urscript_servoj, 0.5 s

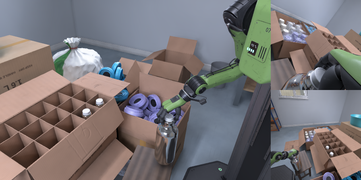R joints -40 18 127 -42 19, 292 -219 685, 14 -1 -99, 99 -4 14, 47, tips 15 11 125, 24 74 125, 5 73 125, -10 43 56. Torso joints 639. Camera 633 483 1339, -21 -82 -53, -97 25 0
servoj([-0.6991, 0.3087, 2.2126, -0.7351, 0.3315])
rq_move(129)
set_thumb([0.015, 0.011, 0.125])
set_index([0.024, 0.074, 0.125])
set_middle([0.005, 0.073, 0.125])
set_ring([-0.010, 0.043, 0.056])
set_torso([0.639])

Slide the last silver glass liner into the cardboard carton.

servoj([-0.5958, 0.3590, 2.3887, -1.0220, 0.4241])
rq_move(169)
set_thumb([0.018, 0.044, 0.117])
set_index([0.022, 0.057, 0.121])
set_middle([0.005, 0.058, 0.120])
set_ring([-0.010, 0.043, 0.055])
